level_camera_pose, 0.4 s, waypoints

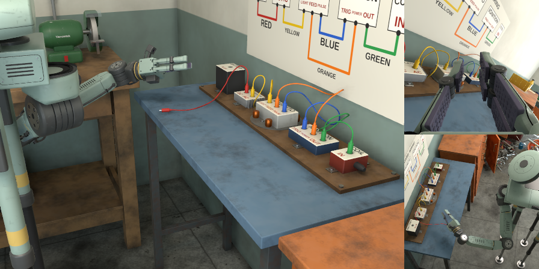R -60 375 1410, 92 -21 -32, -38 -50 -77, 23. Base. Camera 542, 0 41 91, 100 1 0
R485594603592479468462450423023 B500500500

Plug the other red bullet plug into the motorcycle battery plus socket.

R478595604577507437452441435023
